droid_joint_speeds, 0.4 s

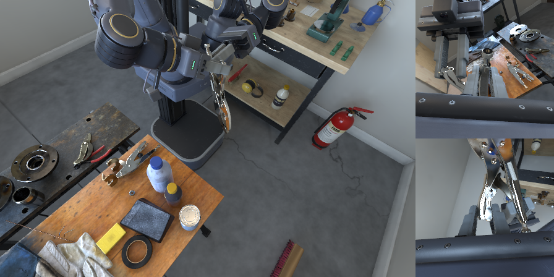R joints 32 -6 -6 100 47 87 49, 377 -303 401, 45 78 -44, -88 31 -35, 24. L joints -26 38 28 95 60 30 46, 331 -278 377, -15 -95 -29, -80 29 -52, 17. Torso joints 516. Camera 579 -636 717, -28 44 -86, 77 63 7

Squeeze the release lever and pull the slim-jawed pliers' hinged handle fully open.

[-0.04, 0.20, 0.06, -0.29, -0.09, 0.15, 0.47, 1.00, 0.00, 0.00, 0.00, 0.00, 0.00, 0.00, 0.00, 1.00, 0.000]
